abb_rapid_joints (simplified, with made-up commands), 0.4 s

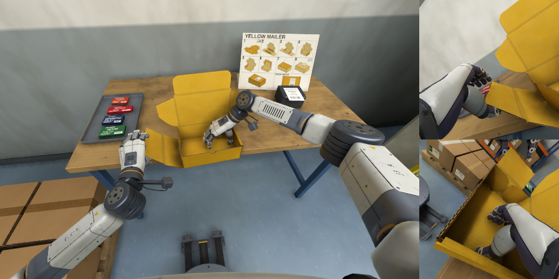R joints 71 23 -85 61 112 -65 -74, 595 -59 17, 0 1 -100, -20 98 1, 74, tips 17 2 124, 21 90 125, 3 91 125, -12 91 122, -27 91 109. L joints 1 40 -35 132 -41 -61 75, 507 205 115, 74 4 -67, -66 -15 -73, 64, tips 15 -6 124, 21 -85 126, 4 -86 125, -12 -86 122, -28 -88 109. Torso joints 670. Base. Head -2 49. Camera 125 -2 579, 66 -2 -75, -3 -100 0
T_ROB_R: MoveAbsJ [71.3,23.3,-84.6,61.4,112.4,-65.5,-74.1], v10, fine, tool0;
T_ROB_R: g_MoveTo 73.6;
T_ROB_R: Set_thumb [17.4,1.7,124.0];
T_ROB_R: Set_index [21.1,90.1,125.3];
T_ROB_R: Set_middle [3.2,90.5,124.7];
T_ROB_R: Set_ring [-12.4,91.2,122.0];
T_ROB_R: Set_little [-27.2,90.6,108.7];
T_ROB_L: MoveAbsJ [0.6,40.0,-34.7,132.4,-41.4,-61.1,74.8], v10, fine, tool0;
T_ROB_L: g_MoveTo 63.9;
T_ROB_L: Set_thumb [14.5,-6.5,124.3];
T_ROB_L: Set_index [21.2,-85.4,125.9];
T_ROB_L: Set_middle [4.1,-85.5,125.2];
T_ROB_L: Set_ring [-12.4,-86.0,121.9];
T_ROB_L: Set_little [-27.7,-88.2,109.3];
Set_torso [670.1];
Set_base [0.0,0.0,0.0];
Set_head [-1.9,48.7];

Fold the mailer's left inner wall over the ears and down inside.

T_ROB_R: MoveAbsJ [70.1,22.9,-84.3,59.7,113.0,-65.7,-76.2], v20, fine, tool0;
T_ROB_R: g_MoveTo 70.4;
T_ROB_R: Set_thumb [15.3,4.1,124.8];
T_ROB_R: Set_index [21.2,90.1,125.3];
T_ROB_R: Set_middle [4.3,89.8,125.8];
T_ROB_R: Set_ring [-12.4,91.3,122.0];
T_ROB_R: Set_little [-27.6,92.2,108.6];
T_ROB_L: MoveAbsJ [15.2,27.5,-38.5,132.6,-28.3,-74.7,62.7], v200, fine, tool0;
T_ROB_L: g_MoveTo 60.0;
T_ROB_L: Set_thumb [15.5,-10.1,124.3];
T_ROB_L: Set_middle [4.1,-85.4,125.7];
T_ROB_L: Set_ring [-12.4,-86.5,121.9];
T_ROB_L: Set_little [-27.6,-88.3,109.3];
Set_base [0.0,0.1,0.0];
